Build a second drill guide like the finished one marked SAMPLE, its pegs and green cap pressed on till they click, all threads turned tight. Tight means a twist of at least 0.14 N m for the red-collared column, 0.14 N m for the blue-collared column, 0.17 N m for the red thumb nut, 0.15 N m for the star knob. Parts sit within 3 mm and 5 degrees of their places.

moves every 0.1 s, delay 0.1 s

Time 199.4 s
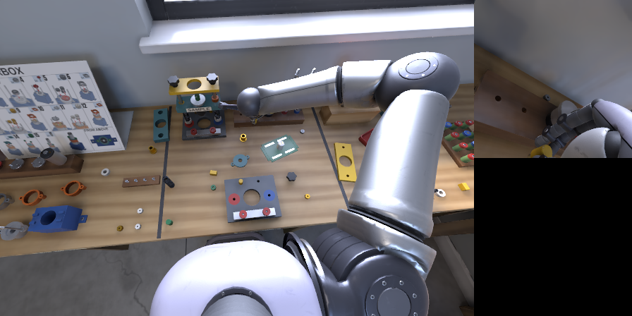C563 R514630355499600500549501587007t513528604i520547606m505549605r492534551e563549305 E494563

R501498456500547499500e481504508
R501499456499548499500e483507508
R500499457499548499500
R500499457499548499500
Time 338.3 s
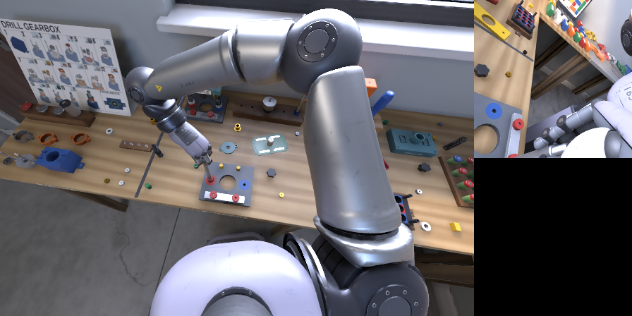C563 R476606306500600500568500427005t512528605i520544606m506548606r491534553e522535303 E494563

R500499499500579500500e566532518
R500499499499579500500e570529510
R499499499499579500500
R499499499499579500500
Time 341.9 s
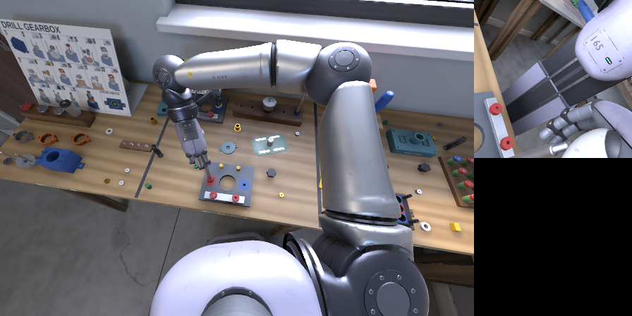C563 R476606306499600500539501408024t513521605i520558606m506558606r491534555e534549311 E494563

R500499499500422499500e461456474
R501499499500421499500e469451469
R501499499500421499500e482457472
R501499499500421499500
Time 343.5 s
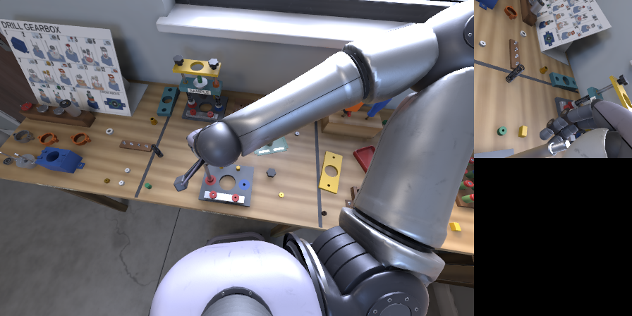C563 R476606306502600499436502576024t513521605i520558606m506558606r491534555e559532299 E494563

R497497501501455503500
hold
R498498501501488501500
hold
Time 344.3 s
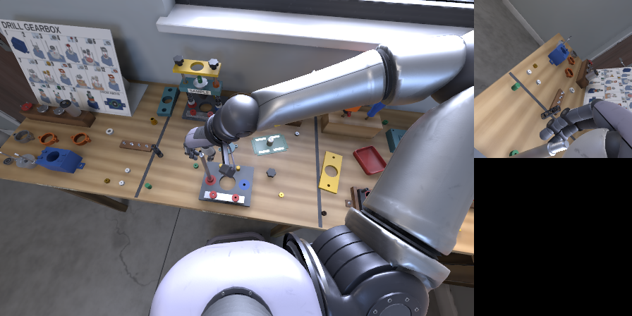C563 R476606306500600500404500527024t513521605i520558606m506558606r491534555e567534297 E494563

Rt500507500i500494500m500494500
hold
Rt500506500i500494500m500494500
Rt500506500i500494500m500494500
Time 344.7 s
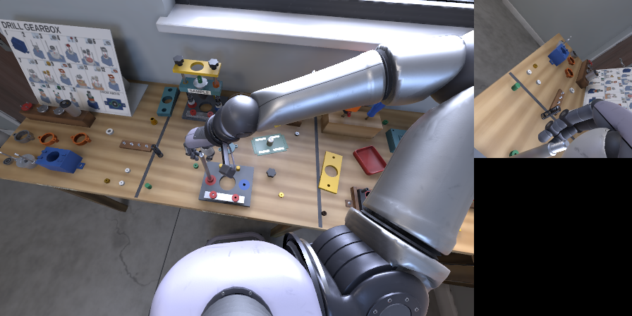C563 R476606306500600500404500527014t513526605i520553606m506553606r491534555e567534297 E494563

Rt500504499i499497499m500497499
Rt501510497i499495498m499496498r500500498
R499500500500509500500t501515494i498493497m499494496
R499500500499523499500t501517493i499492497m499493496r500500497
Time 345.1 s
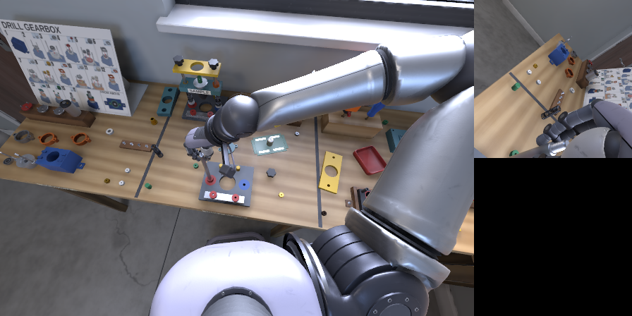C563 R476606306500600500404500527006t513530605i520549605m505549605r491534555e567534297 E494563

R499500499499540499500i499491497m500494497e483487500
R498500500500555499500m500495498r500500498
R497499500501566500500i498491497r500500498e457485507
R497499501502573501500t503514495r500500498
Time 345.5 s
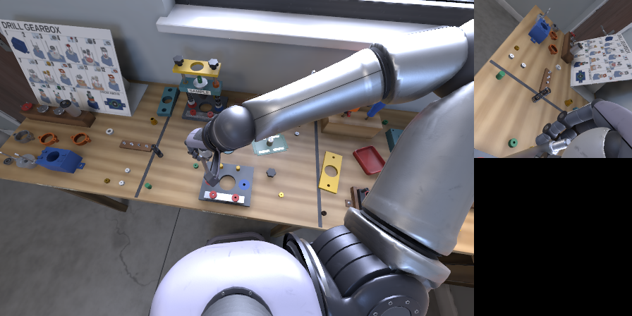C563 R476606306502600499418502558002t511533604i521548605m505547604r491534552e563531296 E494563

R498499501502577501500
R498499502502578501500t505514495r500501498
R499499501502579500500
R499499501502579500500t506516494r500501498
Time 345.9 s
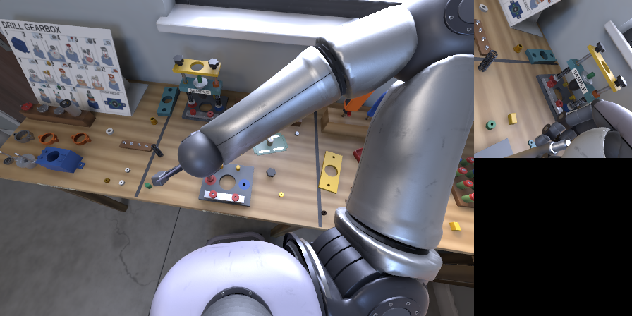C563 R476606306501600499485501599002t510532604i521547605m505546604r491534550e544525298 E494563

R499499501501580500500
R500500501501580500500
R500500501500580499500t507516493r500501499
R500500501500579499500
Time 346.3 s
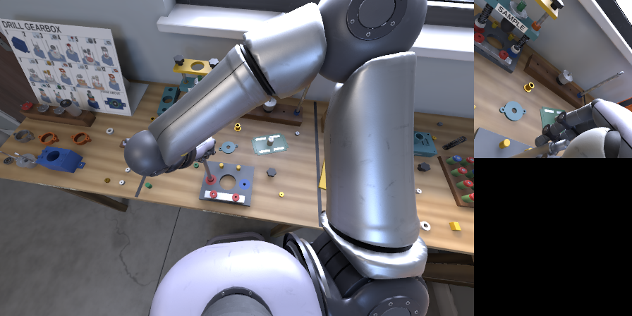C563 R476606307499600500565500576002t510532604i521546605m505546604r491535548e525525298 E494563

R501500501500579499500
R501500501500579500500
R501499501500580500500e503517513
R501499501500580500500
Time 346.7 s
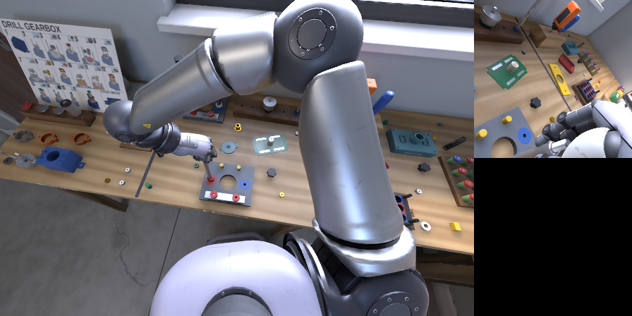C563 R476606306500600501600500500002t511532604i521547605m505546604r491536547e518530299 E494563

R501499501499580501500
R501499500499580501500e540519520
R501499500499580501500e557531525
R501499500499580501500t507516494i497492496r500500499e570540525
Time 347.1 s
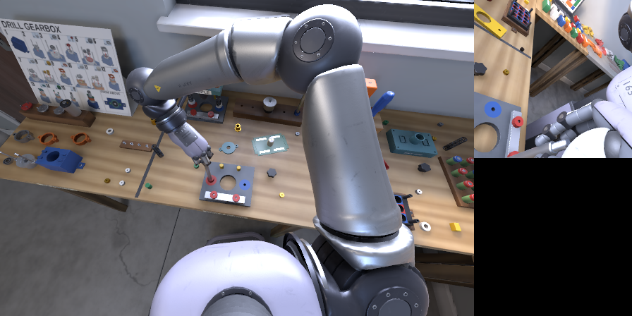C563 R476606306500600501565501424002t511532604i521547605m505546604r491536547e523534303 E494563

R502500499499580500500e574533515
R501499499499580500500e573523504
R501499499499580501500
R501499498499580501500i498490496m500497499
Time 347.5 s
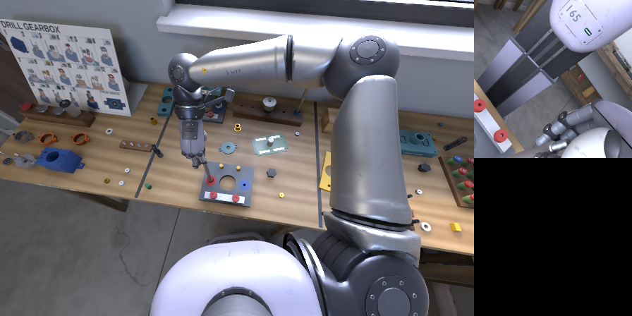C563 R476606306501600502485502401002t512532604i520548605m504546604r491536547e544544309 E494563

R500499498499576502500
R500499498499567502500
R499499498499551503500
R499499498499531502500
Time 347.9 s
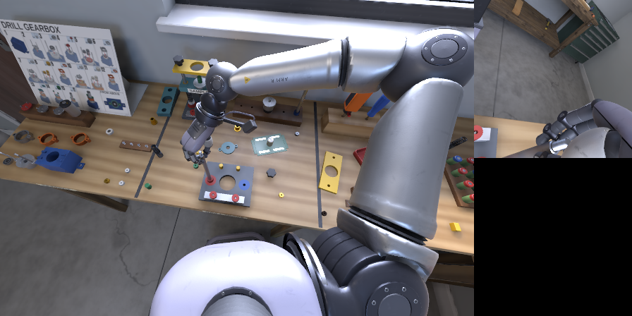C563 R476607306502600501417502444002t513532604i521548605m504546604r491536546e560539303 E494563

hold
R498499499499506501500
hold
hold
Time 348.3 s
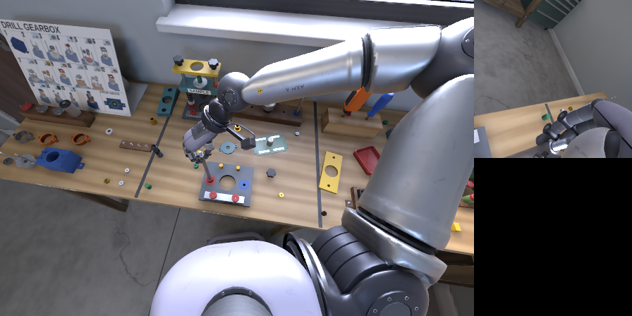C563 R476606306501600500405501468002t513532604i521548605m504546604r491536546e563534299 E494563

hold
Rt503508497i498494498m500498499
Rt500501500i500499500m500499500
Rt500499500i500501500m500501500
Rt500498500i500503500m500503500
Rt501497500i500504500m500505500
Rt501493500i500508500m500509501r500499502
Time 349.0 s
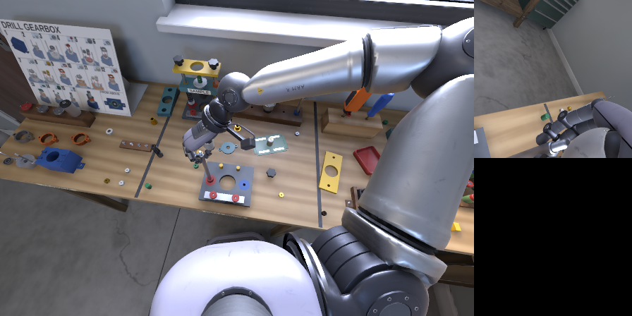C563 R476606306500600500405500469006t512530604i521550605m504547604r491536546e563534299 E494563

Rt501492500i500506500r500499504
Rt500494500m501505501r500499504
Ri499501500r500499505
Rm501501500r500499505
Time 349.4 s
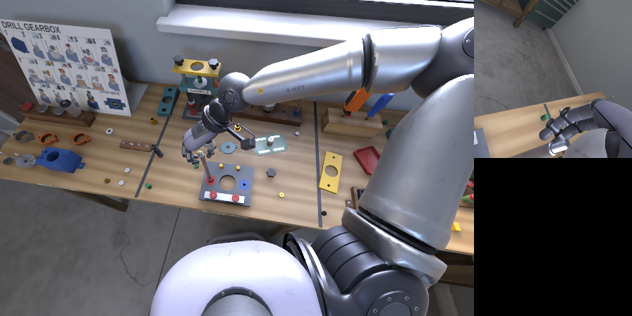C563 R476606306500600500405500469021t513522604i521557605m505556605r491535550e563534299 E494563

R499499499500494500500m500501500
R499500499500480500500r500500503
R499500499500463500500
R499500500500445499500r500500501
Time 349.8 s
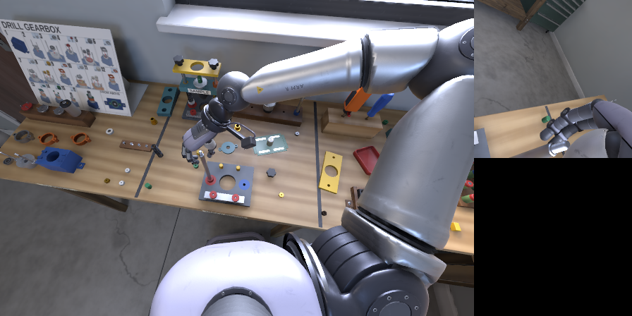C563 R475606306500600500407500463023t513521604i520557605m505557605r491534555e563536300 E494563

R499500500500432500500
R499499499500425500500
R499499499499422500500
R499499498499422500500
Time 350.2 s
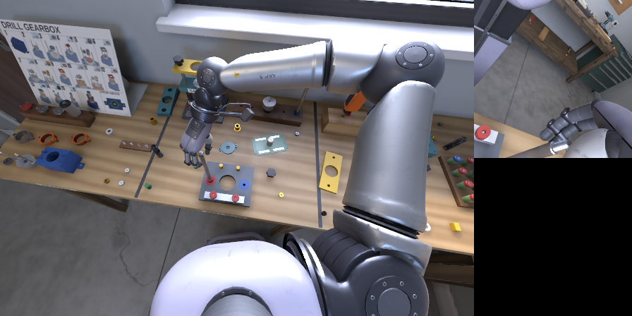C563 R476607306501600501449501414023t513521604i520557605m505557605r491534556e553546308 E494563

R499499498499421500500
R499499498499421500500
R499499499499421499500e450496496
R499499499500422499500e453475486
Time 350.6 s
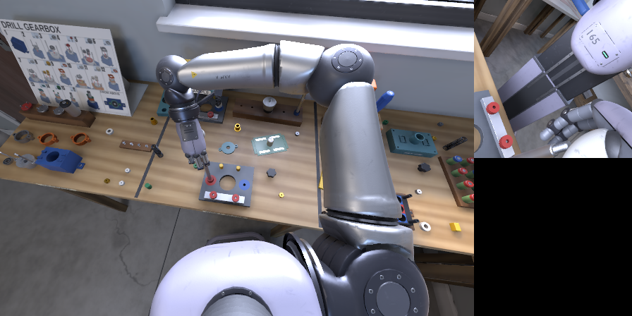C563 R476606306500600501533501405023t513521604i520557605m505557605r491534556e535549311 E494563

R499499499500422499500e458458476
R500499499500422499500e467451471
R501499499500421499500e478454471
R501499499500421499500
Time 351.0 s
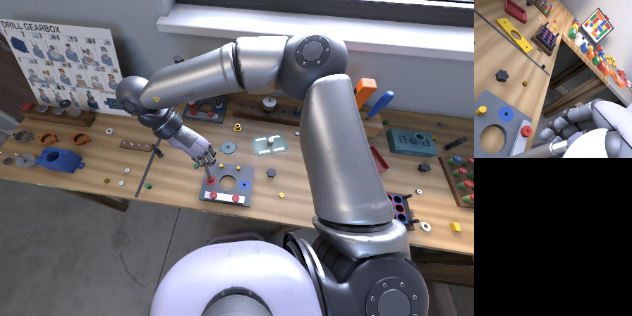C563 R475606306499600501593501463023t513521604i520557605m505557605r491534556e522540305 E494563

R501499500500421499500
R501499499499421499500
R500499500500422499500
R500499499500422499500
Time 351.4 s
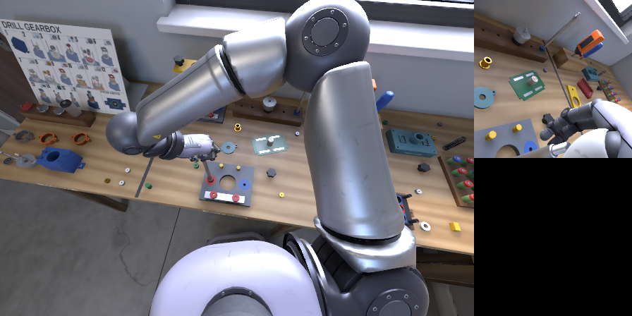C563 R476607307499600500588500547023t513521604i520557605m505557605r491534556e522530300 E494563

R500499499500422499500
R500499499500421500500
R500499498500421500500
R500499498500421500500
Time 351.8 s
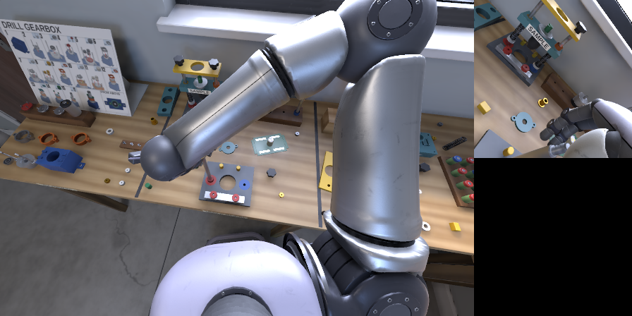C563 R476607307500600499522501597023t513521604i520557605m505557605r491534556e535527300 E494563

R500499498501422500500
R500499499501423500500
R500500499501427501500e550509486
R499499500501435501500
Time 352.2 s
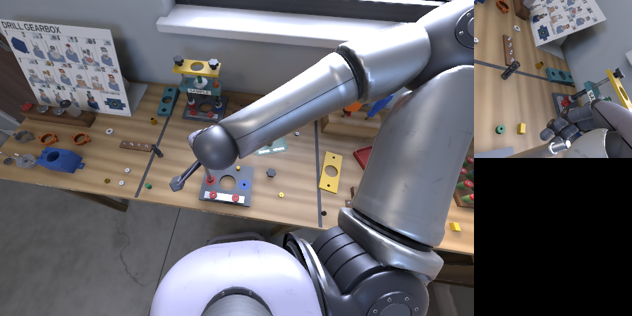C563 R476607306501600499441502581023t513521604i520557605m505557605r491534556e558532299 E494563

R497497501501449502500
R496497501501468503500
R497498501
R499499500501493501500
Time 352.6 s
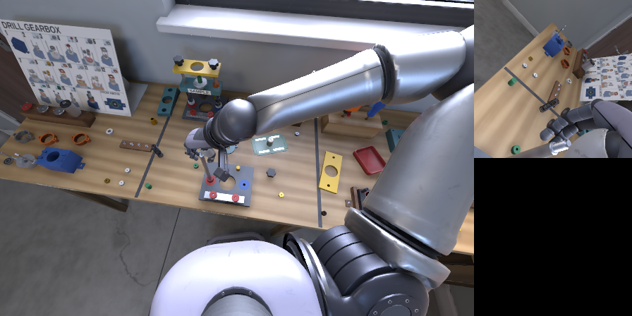C563 R476606306501600499405501532023t513521604i520557605m505557605r491534556e566533296 E494563

hold
hold
hold
R499500500
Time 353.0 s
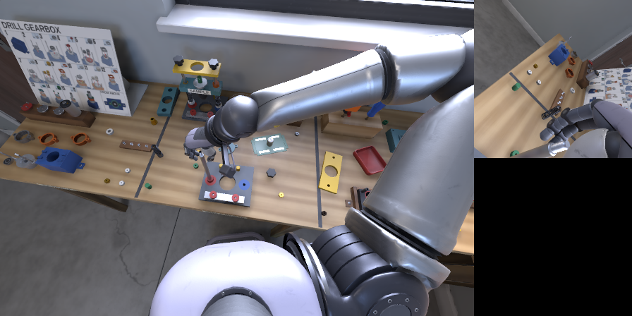C563 R476606306500600500404500526023t513521604i520557605m505557605r491534556e567534297 E494563

Rt500504500i500496500m500495500
hold
Rt500504500m500495500
Rt500504500i500496500m500495500
Ri500496500m500495500
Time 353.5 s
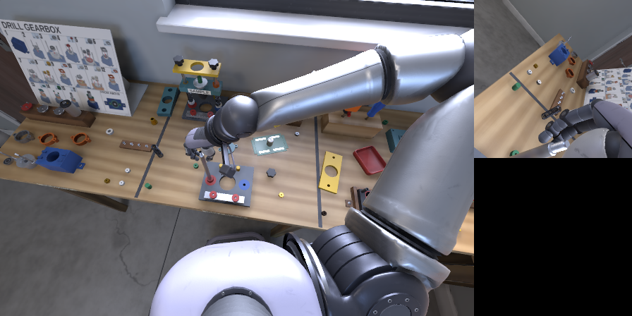C563 R476606306500600500404500526014t513525604i520553605m505552605r491534556e567534297 E494563

Rt500504500i500496500
Rt500504500i500496500
Rt500504500
Rt500504499i500499500m500498499
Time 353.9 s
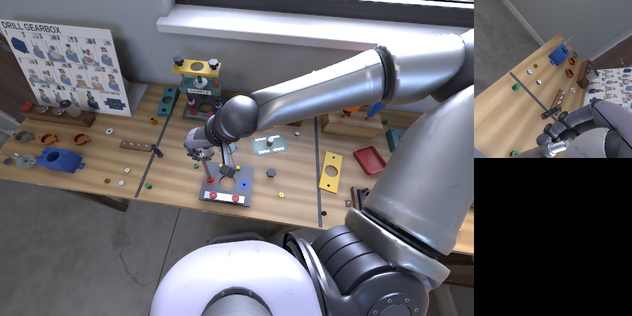C563 R476606306500600500404500526007t513529605i520549605m505548605r491534556e567534297 E494563

Rt501510496i499496498m500495497r500500498
Rt502515494i498493497m500492496
Rr500500497
R499499499500506500500t502515494i498492497m499492497
R499500499500519499500t501510496i499494498m499495498r500500498
R499500499499535499500t501509497r500500498e486489499
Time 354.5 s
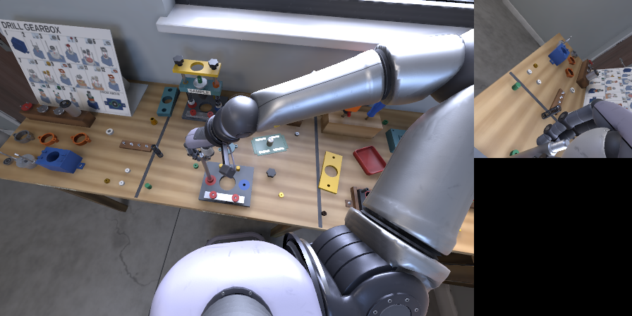C563 R476606306500600500404500527004t513531604i519548605m505546604r491534553e567534296 E494563

R498500499500551499500m500497499r500500498e476489504
R498499500500563500500r500500498
R498499500501571501500t502511496m500496498r500500498
R498499500502576501500t503513496i498493498m500495498r500501498
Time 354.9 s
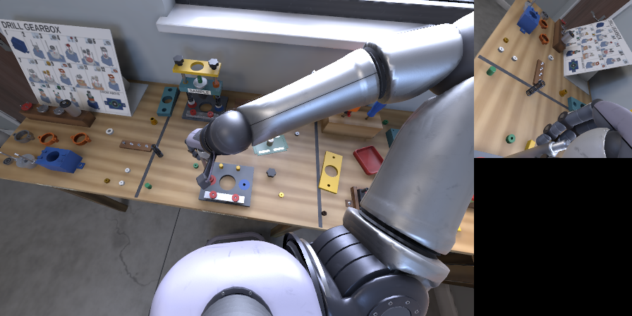C563 R476606306502600499426502568003t512531604i520548605m505546605r491534551e560530297 E494563

R498499500502578501500t503514495i498492497m500494497r500501498
R499499501502579500500r500501498
R499500501502579500500t504515494
R499500500501579499500t504516494r500501499
